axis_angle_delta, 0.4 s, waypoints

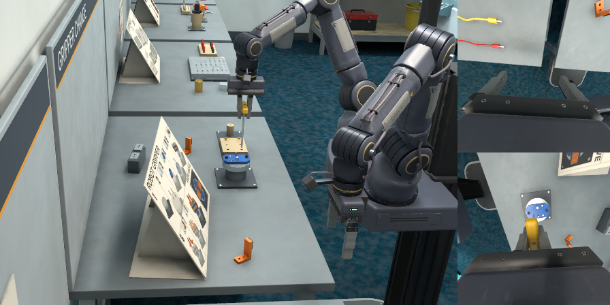R 449 -148 234, 0 0 -100, 100 -4 0, 17. L 321 502 207, 0 0 -100, 0 -100 0, 110. Base. Camera 714 1537 921, -12 -89 -43, -99 11 5

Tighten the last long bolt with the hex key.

right position: -1.0 -0.1 0.0; rotation: 0.00 0.00 1.00 45.4; gripper: 0.0
left position: 0.0 0.0 0.0; rotation: 0.63 -0.77 0.02 0.1
base: 0.0 0.0 0.0
